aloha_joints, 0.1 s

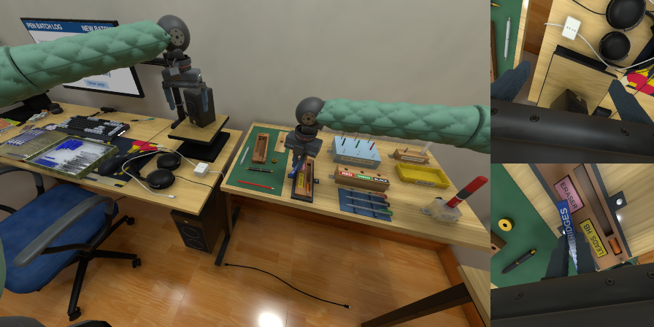R joints 92 43 -96 117 89 -84 -79, 673 -114 62, 0 0 -100, -45 -89 0, 12. L joints 101 55 -89 109 99 -98 54, 733 286 236, 0 0 -100, 0 100 0, 110. Torso joints 560. Camera 146 12 524, 74 9 -67, 13 -99 0
[1.771, 0.959, -1.548, 1.894, 1.733, -1.706, 0.948, 1.00, 1.613, 0.751, -1.684, 2.046, 1.550, -1.474, -1.382, 0.10, 0.560]

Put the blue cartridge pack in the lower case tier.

[1.770, 0.959, -1.548, 1.893, 1.733, -1.706, 0.947, 1.00, 1.607, 0.809, -1.684, 2.047, 1.542, -1.479, -1.663, 0.09, 0.560]
